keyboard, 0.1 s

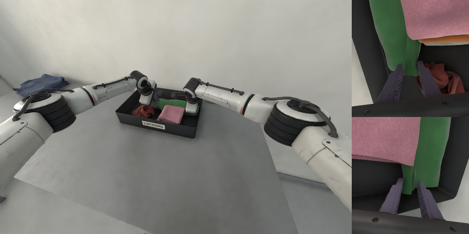R 103 448 542, 14 85 51, 22 -53 82, 34. L -124 445 605, 14 85 51, -23 52 -82, 35. Base. Head 6 43. Camera 512, 0 68 73, 100 0 0

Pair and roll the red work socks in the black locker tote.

R> a1 r6 s3 L> a1 r6 s3
